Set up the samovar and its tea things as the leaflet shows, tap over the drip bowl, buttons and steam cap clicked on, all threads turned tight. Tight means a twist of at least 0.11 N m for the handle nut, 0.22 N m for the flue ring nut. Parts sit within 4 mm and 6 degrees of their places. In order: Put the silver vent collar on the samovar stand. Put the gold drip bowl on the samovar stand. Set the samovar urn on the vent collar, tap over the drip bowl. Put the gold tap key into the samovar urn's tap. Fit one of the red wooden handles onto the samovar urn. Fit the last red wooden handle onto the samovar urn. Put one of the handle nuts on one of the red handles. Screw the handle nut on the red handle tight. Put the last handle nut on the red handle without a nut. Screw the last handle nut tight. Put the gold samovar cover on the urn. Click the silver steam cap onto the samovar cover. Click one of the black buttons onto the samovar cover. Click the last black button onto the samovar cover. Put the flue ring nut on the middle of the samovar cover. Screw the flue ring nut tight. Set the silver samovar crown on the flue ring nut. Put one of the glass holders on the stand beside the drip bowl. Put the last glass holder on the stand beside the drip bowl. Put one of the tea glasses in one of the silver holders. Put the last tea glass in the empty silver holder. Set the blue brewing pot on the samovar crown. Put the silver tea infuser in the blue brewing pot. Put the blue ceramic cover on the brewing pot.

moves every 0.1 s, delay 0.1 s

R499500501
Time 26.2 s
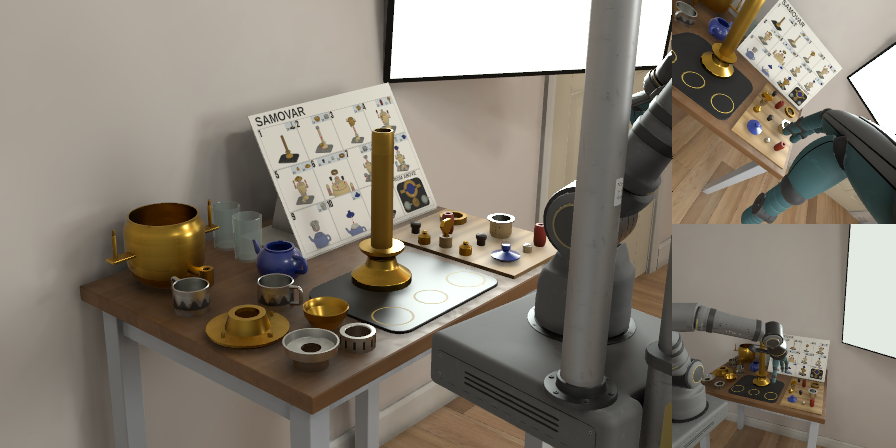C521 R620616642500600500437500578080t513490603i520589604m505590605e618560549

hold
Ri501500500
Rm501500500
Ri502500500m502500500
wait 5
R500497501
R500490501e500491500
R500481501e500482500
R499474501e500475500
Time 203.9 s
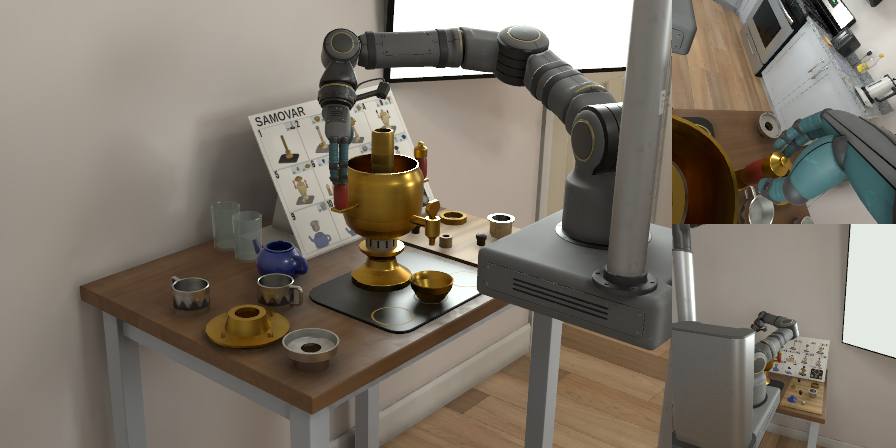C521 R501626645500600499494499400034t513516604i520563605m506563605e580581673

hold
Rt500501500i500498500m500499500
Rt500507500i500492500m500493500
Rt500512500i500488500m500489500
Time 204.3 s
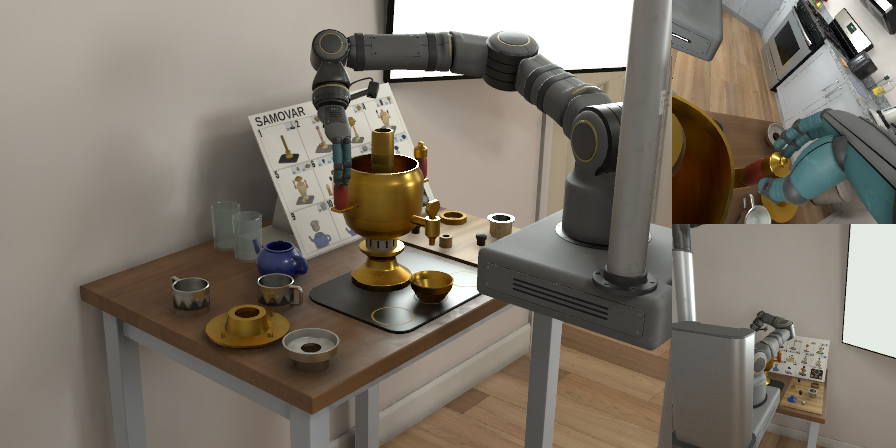C521 R501626644500600499505499400033t513517604i520562605m506562605e575583671

Rt500503500i500498500m500499500
Rt501508498i499497499m499497499
Rt501513496i499496498m499496498
R500499500500501500500t501515496i499493498m499494498
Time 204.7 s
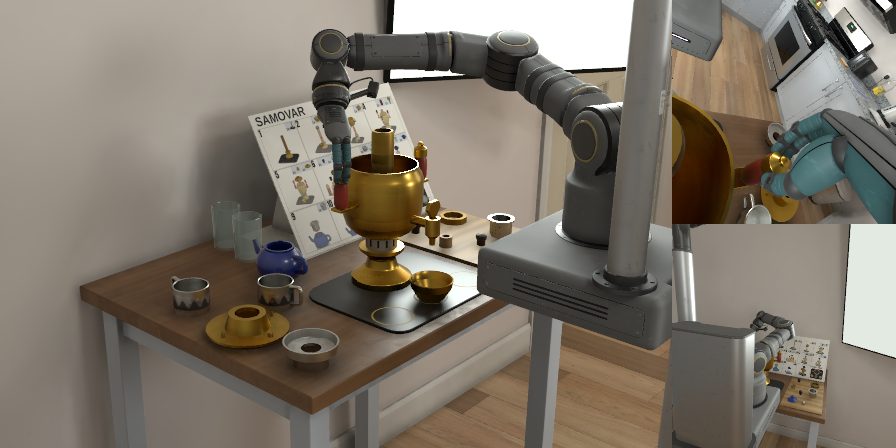C521 R501626644500600500505500400020t513523604i520556605m505556605e575583671

R500499500501516500500t501515496i499492498m500494498
R500499500501536500500
R501499500500552500500i499492498
R501499500499557501500
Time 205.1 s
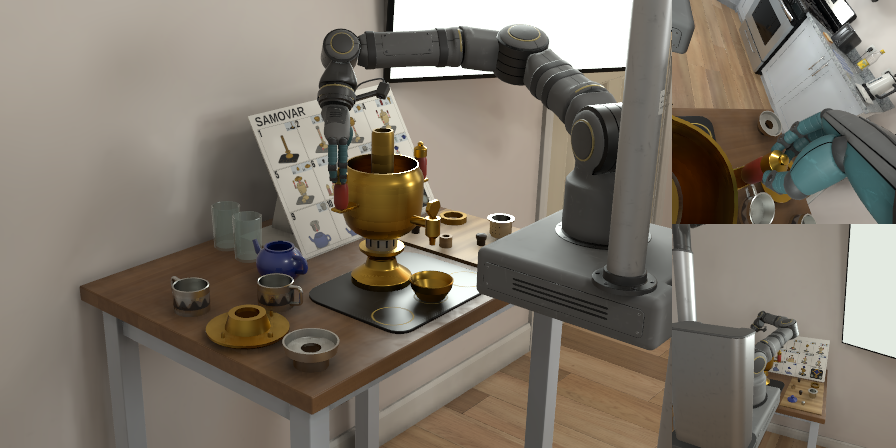C521 R501626645500600501468501405017t513525604i520555605m505554604e585579673

R501499500499557501500
R500499500500557501500
R500499500500557500500
R500499500499558500500
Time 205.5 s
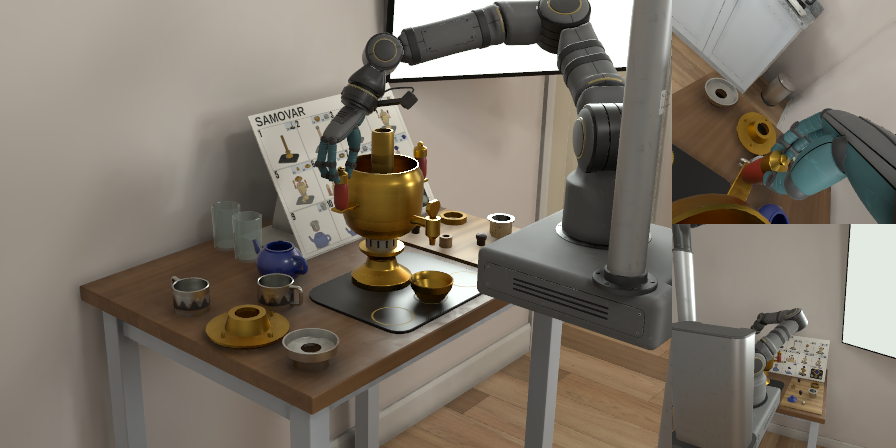C521 R502626645501600501413501450017t512524604i520554605m505554604e598561666

R500500500499557500500t503515496
R500501500500555500500
R500499500501541501500
R499497501501522502500
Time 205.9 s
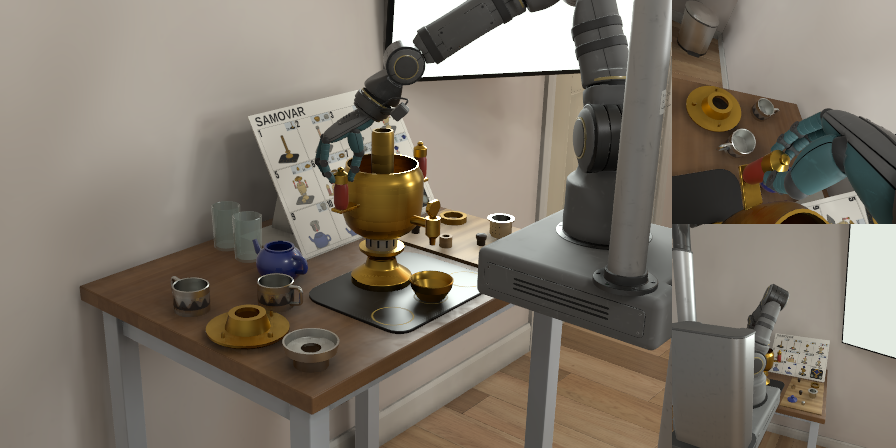C521 R502626644501600500401501515017t512525604i520554605m505554604e596542637

hold
R499499501500501500500
hold
hold
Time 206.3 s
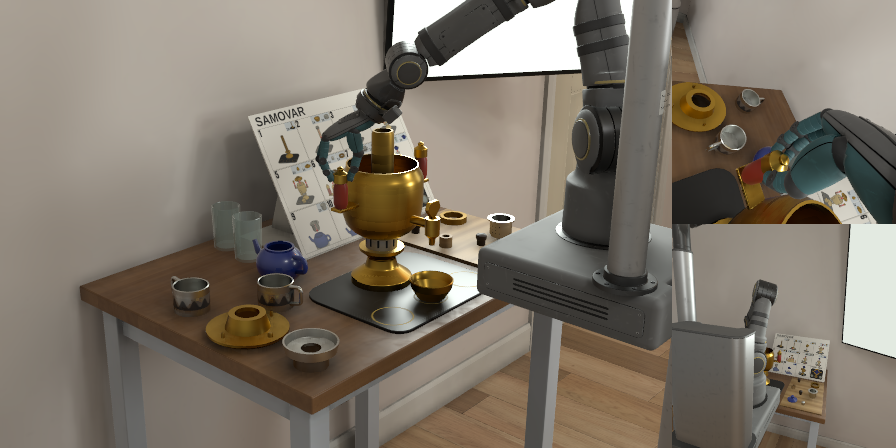C521 R502626645500600500402500521017t512525604i520555605m505554604e596541634

Rt503513496
Rt501506498i499497499m500498499
Rt500499500i500501500m500501500
hold
Rt500499500i500502500m500502500
Rt500498500i500502500m500502500
Rt500497500i500504500m500504500
Rt501493500i500506500m500506500
Rt501494500m500505501
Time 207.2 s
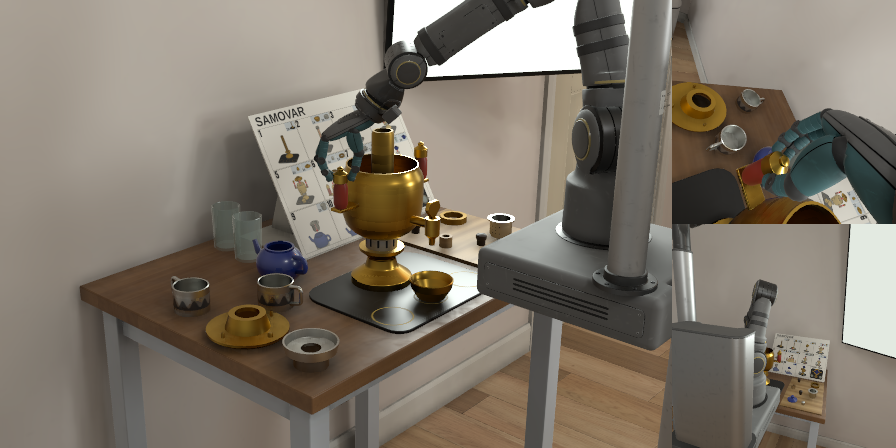C521 R501626644500600500402500521025t512521604i520558605m505558604e596541634

Rt501496500
hold
R500500501500495500500
R500500501500488500500
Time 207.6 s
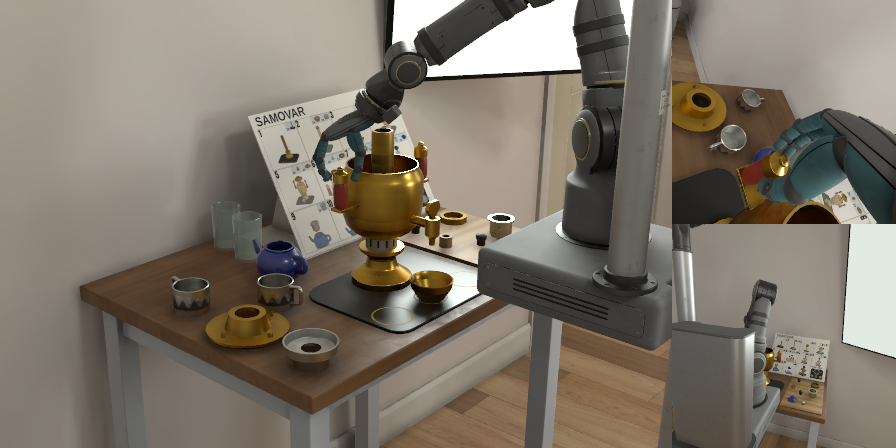C521 R501626644500600500402500521033t513516604i520563605m505562605e596541634

R500501501499475500500
R500500501499461500500e512532569
R500498502499451500500
R499498502500447501500
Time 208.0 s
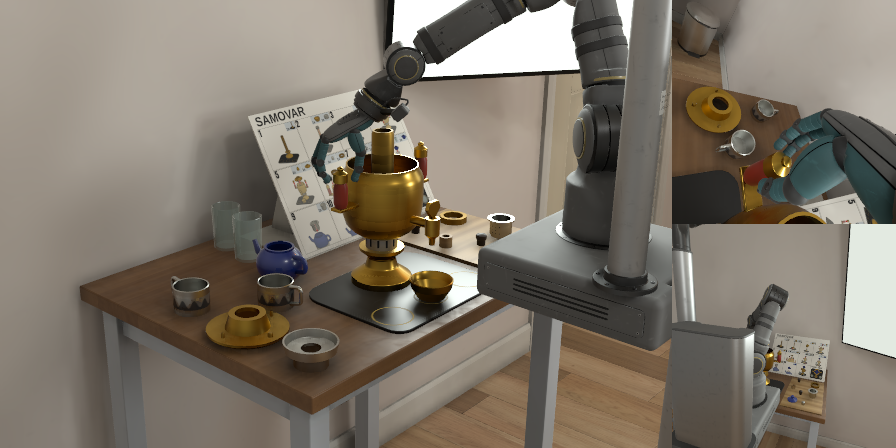C521 R501626644501600500401501485034t513516604i520563605m505562605e599551656

R500499502500446501500
R500500501500446500500
R500501500500446500500
R500501500500446500500
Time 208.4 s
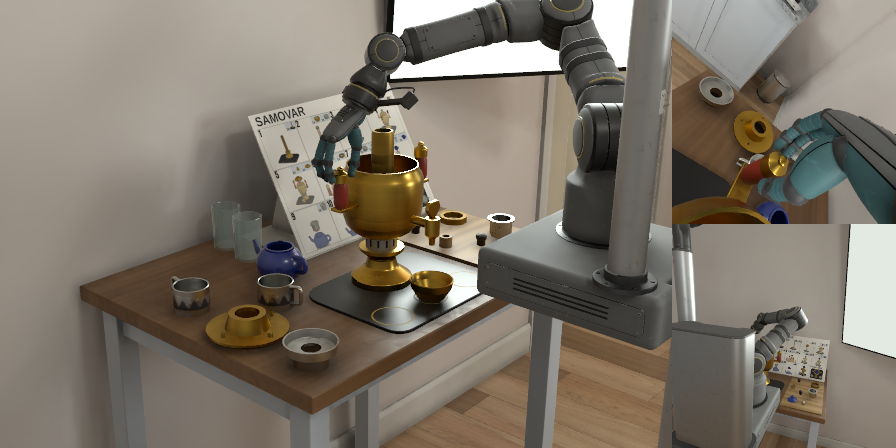C521 R501626645500600501432500426034t513516604i520563605m505562605e593572673

R500501500500446500500
R500500500500447499500
R500500500500460499500
R500499499500479499500
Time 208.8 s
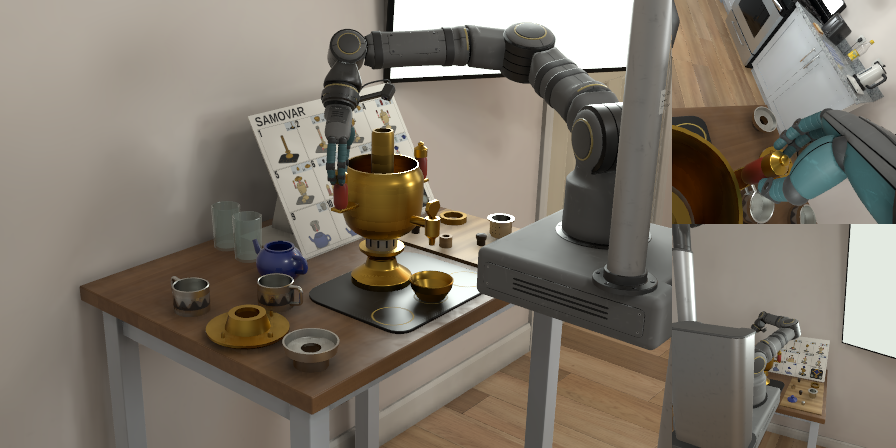C521 R501626645499600500486500401034t513516604i520563605m505562605e580581673

hold
R501499500501499500500t500502500i500499500m500499500
Rt500508500i500493500m500493500
Rt500512500i500488500m500489500
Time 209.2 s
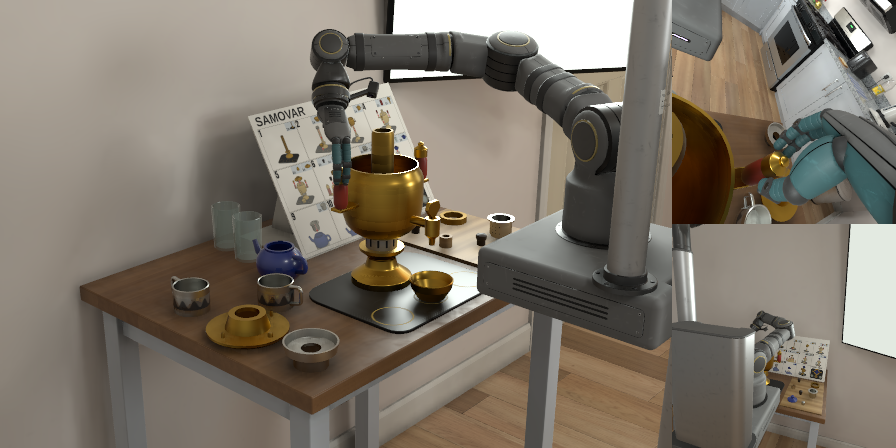C521 R501626645500600500505500400033t513516604i520563605m505562605e575583671

Rt500504500i500498500m500498500
Ri500499500m500499500
Rt500504499i499497499m500497499
Rt501511497i499493498m500493498
Rt502516495i499491498m500491497
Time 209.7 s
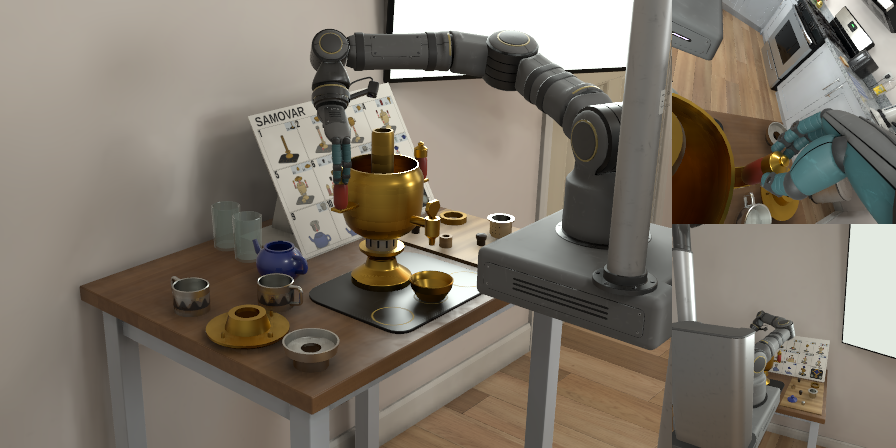C521 R501626645500600500505500400020t513523604i520556605m505555605e575583671

hold
R500499501500514500500t501515495i499491498
R500499500500534500500
R501499500500551500500
R501499500500557500500
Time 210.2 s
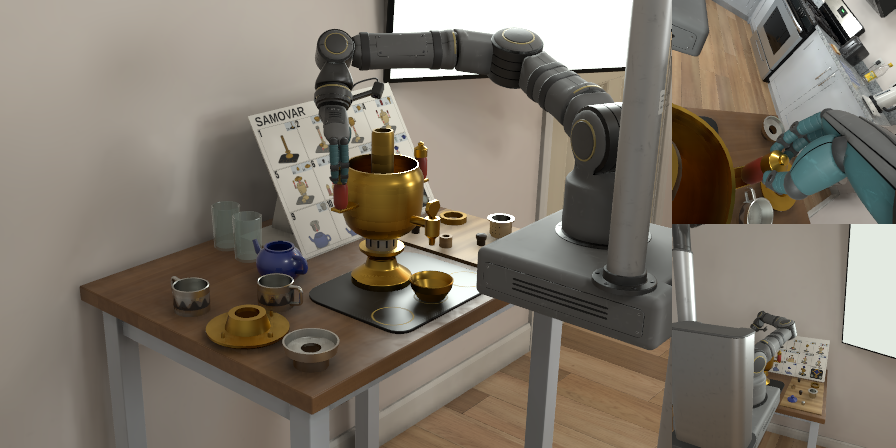C521 R501626645500600500479500402016t512525604i521554605m506553605e584579673

R501499500500558501500
R501499500500557501500
R501499500499557501500
R500499500499557500500t504515495
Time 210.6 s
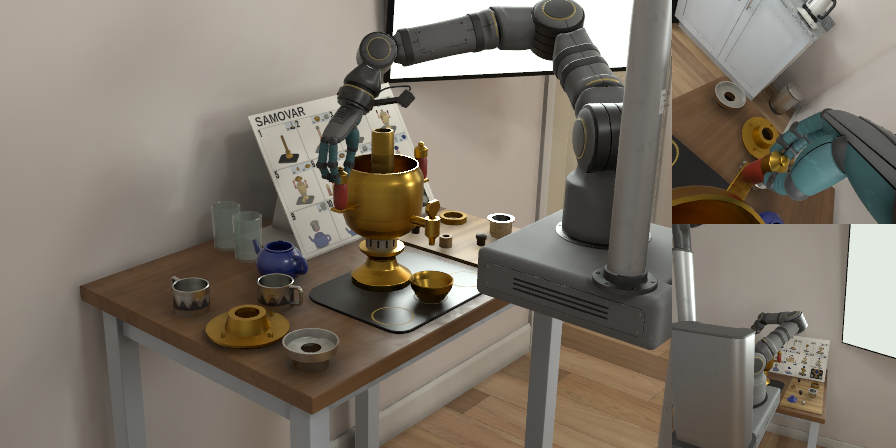C521 R501626645500600501419501441016t511524604i521554605m506553605e598562667

R500500500500558500500
R501501500501557500500
R500499500501543501500
R500497501500523501500
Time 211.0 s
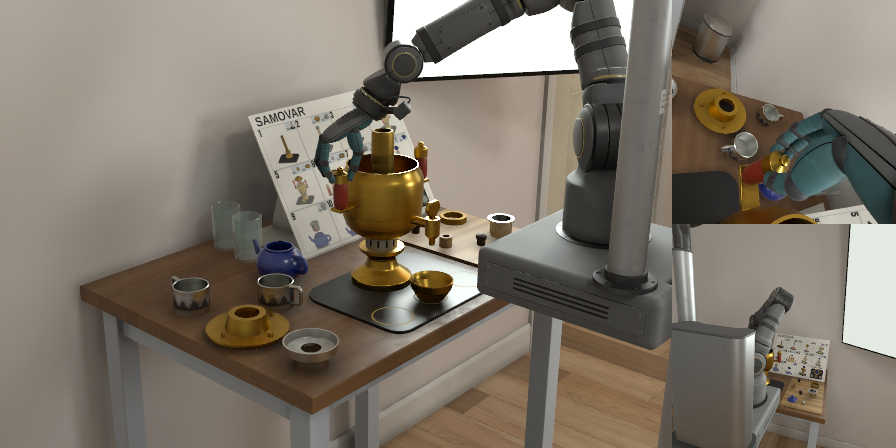C521 R501626644501600500400501501016t512525604i521554605m506553605e597544645

R500498502500508501500
R500498501
hold
Rt504514497i498492498
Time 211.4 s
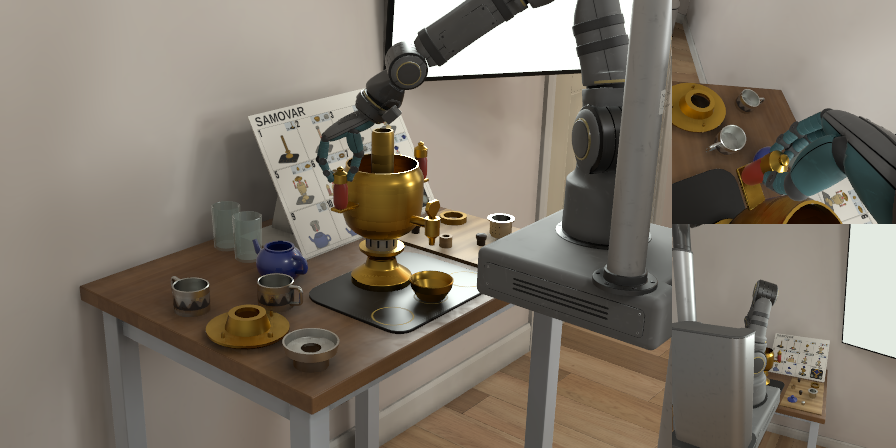C521 R501626645499600500402500522016t512525604i521554605m506553605e596541634

Rt502506499i499497499m500497499
Rt500499500i500501500m500501500
hold
Rt500499500i500502500m500502500
Rt500499500i500502500m500502500
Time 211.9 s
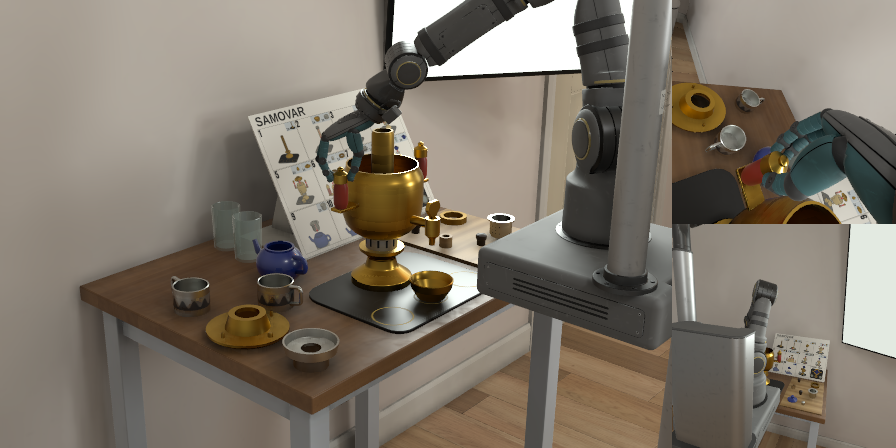C521 R501626644500600500402500522021t512522604i521556606m506555605e596540634

Rt500497500i500504500m500504500
R500500501t501493500i500507500m500507500
hold
Rt501496500
Rt500499500i499501500
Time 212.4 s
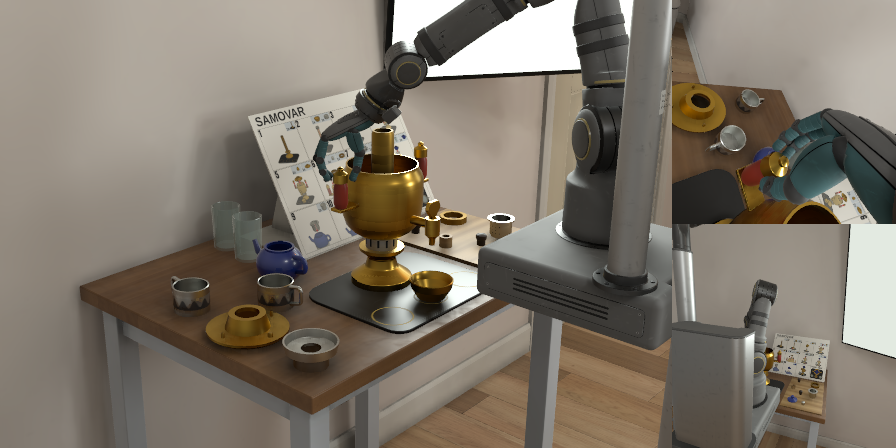C521 R501626644500600500402500522033t512516604i521562606m506562605e595540634

hold
hold
R500500501500495500500
R500500501500488500500
R500501501500474499500
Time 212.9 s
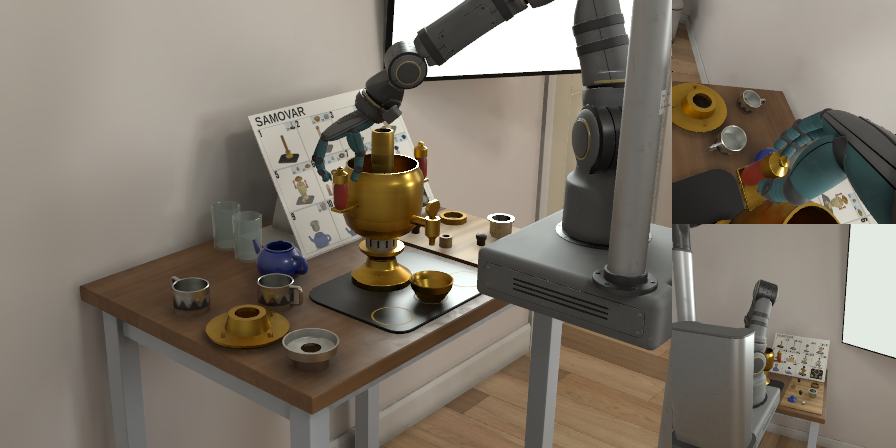C521 R501626644500600500402500518034t513516604i520563606m506562605e596541635

R500500501500461500500
R500498501499451500500e511551581
R500498502499447501500
R500499501499446500500
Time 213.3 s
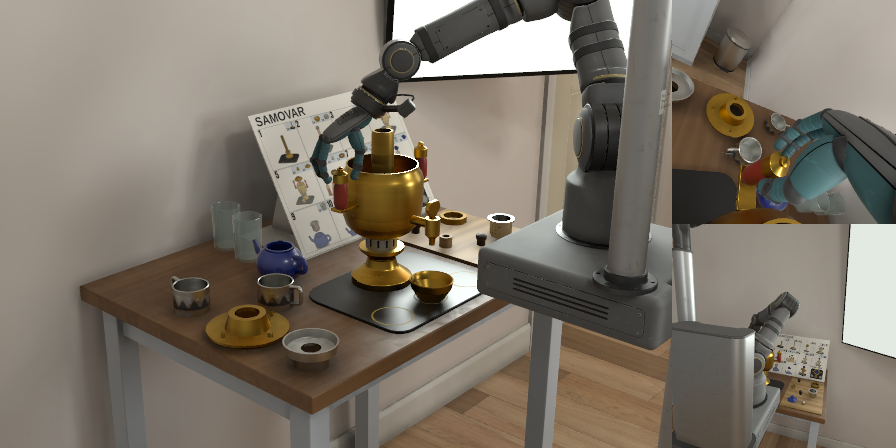C521 R501626644500600501405501469034t513516604i520563606m506562605e599551656

R500500501500446500500
R500500500500446500500
R500501500500446500500
R500501500500446500500
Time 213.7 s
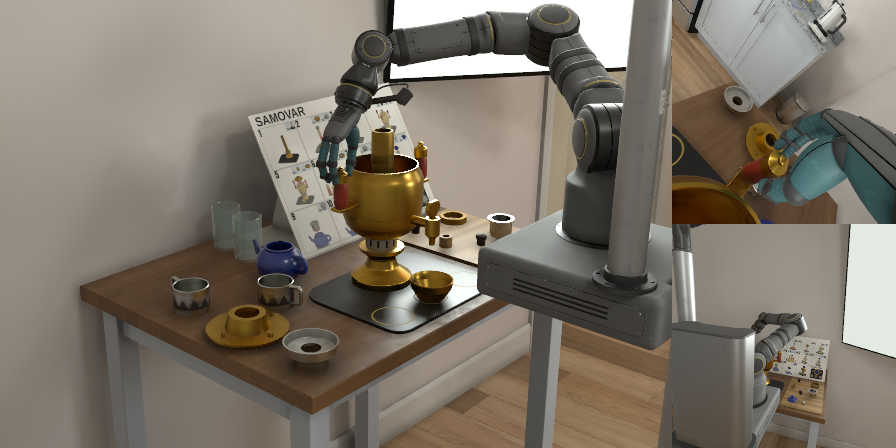C521 R501626645500600500446500416034t513516604i520563606m506562605e593573673

R500501500500447499500
R500500499500460499500
R500499499500478499500
hold
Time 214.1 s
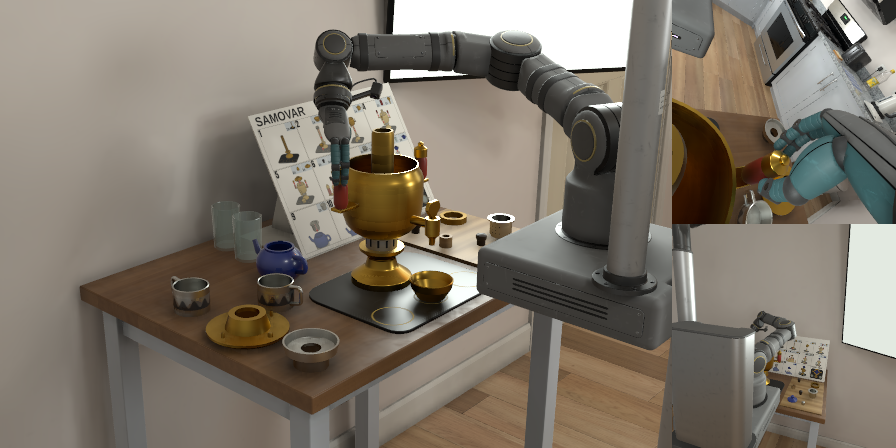C521 R501626645500600499502499400034t513516604i520563606m506562605e577583672

Rt500501500i500498500m500499500
Rt500507500i500493500m500493500
Rt500512500i500488500m500488500
Rt500504499i500498499m500498499
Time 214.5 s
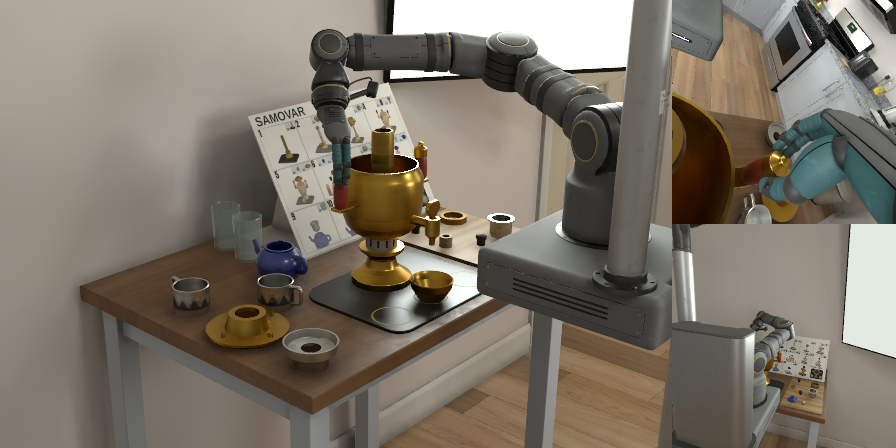C521 R501626645500600500505500400023t513521604i520557606m506557606e575584671

Rt501509498i500495498m500496498
Rt501513496i499494498m499495497
R500500500500501500500t502515496i499492498m499493498
R500499500500515500500t501511497i499494499m500495499
R500499500500535500500t501511497m500495499
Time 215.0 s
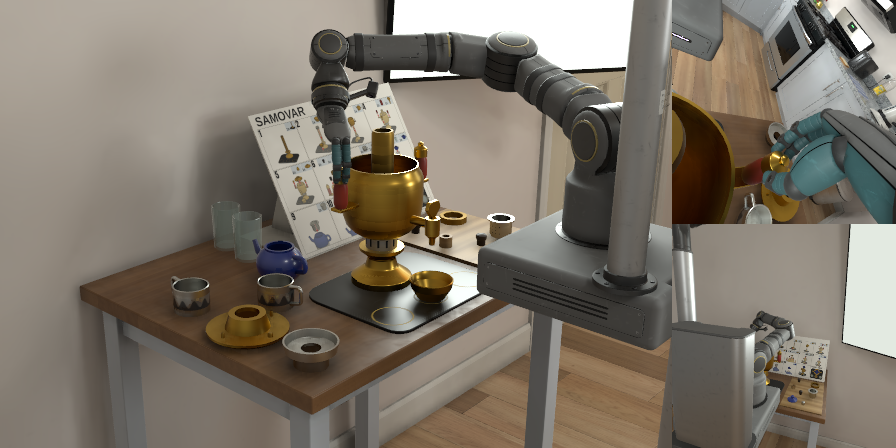C521 R501626645500600500505500400018t513524604i520555605m505555604e575584671

R501499500500550501500
R501499500500556501500t501512497
R501499500500557501500t501513496i499493498m500495498
R500499500499557500500t501514496
